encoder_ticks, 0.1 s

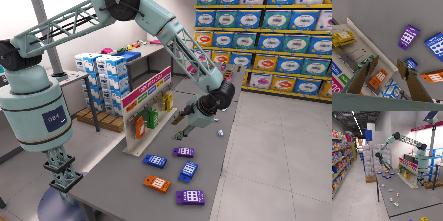R joints -7 67 70 15 81 -34, 786 174 1010, -61 18 -77, 37 -79 -49, 74. Torso joints 340. Base. Camera 1067 -562 1574, -36 79 -50, 91 41 -1
1972,2810,2841,2216,2972,1665,74,340,0,0,2048

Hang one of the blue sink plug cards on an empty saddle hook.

2005,2783,2879,2238,2864,1468,74,340,0,0,2048
